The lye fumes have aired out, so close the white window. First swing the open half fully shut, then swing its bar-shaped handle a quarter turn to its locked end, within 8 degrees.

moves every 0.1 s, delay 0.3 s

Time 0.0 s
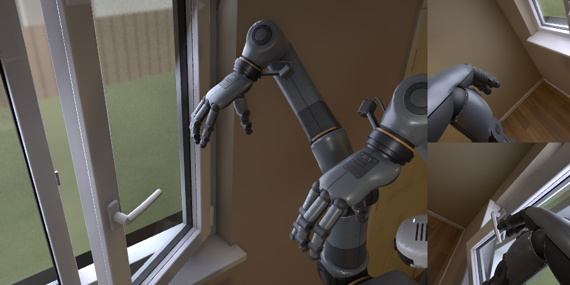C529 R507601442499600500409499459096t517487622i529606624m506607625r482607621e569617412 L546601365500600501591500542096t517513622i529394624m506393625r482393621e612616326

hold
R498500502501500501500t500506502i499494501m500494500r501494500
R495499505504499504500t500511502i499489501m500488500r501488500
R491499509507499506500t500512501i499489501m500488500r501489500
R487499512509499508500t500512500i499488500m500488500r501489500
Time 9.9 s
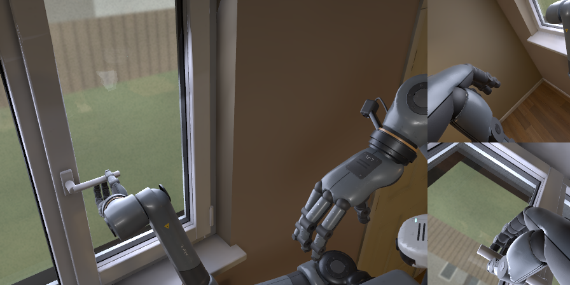C529 R434639454458469585482595526010t517531623i524558625m506558624r486558622e507701404 L546601364499600501591500543096t517513622i529394624m506393625r482393621e612616326

R496504503498499504500
R496508502495499508500
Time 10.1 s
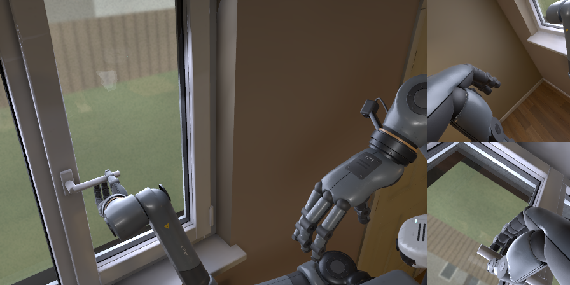C529 R434639454458469585482595526010t517531623i524558625m506558624r486558622e507701404 L546601364499600501591500543096t517513622i529394624m506393625r482393621e612616326

R495514501491499511500
R493520500489500514500
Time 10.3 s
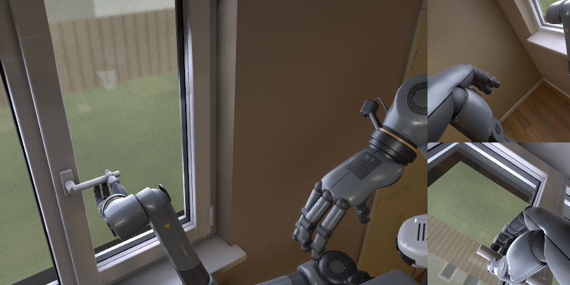C529 R434639454458469585481595526010t517531623i524558625m506558624r486558622e507701404 L546601364499600501591500543096t517513622i529394624m506393625r482393621e612616326

R491524499488500515500t509543480i498480491m500492496r501491496
R490524498488500515500
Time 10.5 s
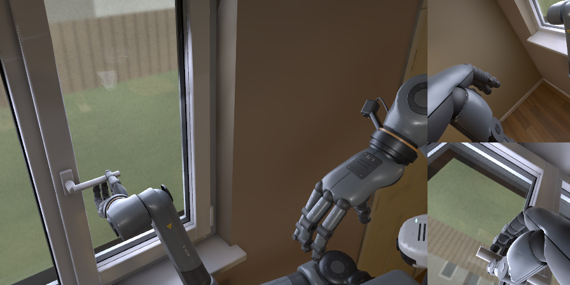C529 R434640454459469586474594522011t515529624i524555625m506557624r486558622e507702403 L546601364499600501591500542096t517513622i529394624m506393625r482393621e612616326

R488523496487500514500
R487523496487500514500e503510497
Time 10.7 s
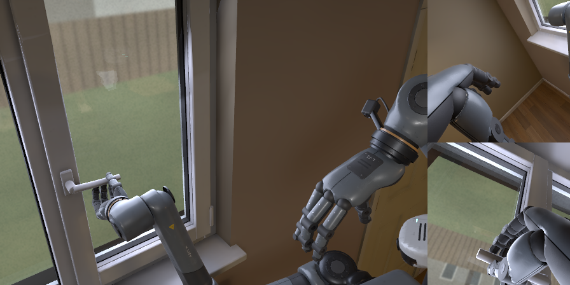C529 R433643454463471588463592514011t514528624i524554624m506557624r486558622e508704402 L547601364499600501591500542096t517513622i529394624m506393625r482393621e612616326

R485523495487499515500e503511498
R484522494488499514500t510543479r500493497
